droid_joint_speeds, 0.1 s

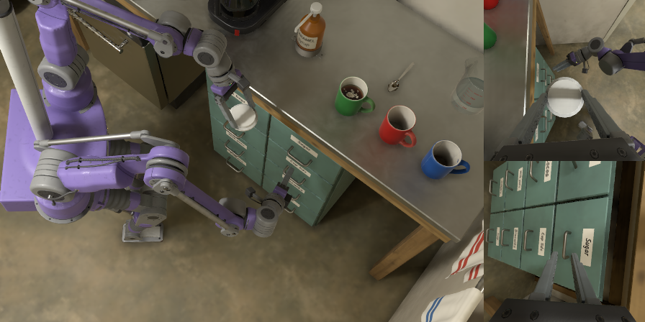R joints 12 56 141 66 71 6, 583 -120 275, 43 77 -47, 34 34 87, 26. L joints -22 -1 94 6 57 156, 436 -46 577, 31 -29 -91, -68 -74 0, 70. Torso joints 206. Camera 370 -714 1827, 4 39 -92, 100 -8 1

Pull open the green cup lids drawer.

[0.00, -0.03, -0.03, 0.01, -0.01, -0.02, 0.67, 0.00, -0.01, -0.03, -0.01, -0.02, -0.01, 0.17, -0.075]
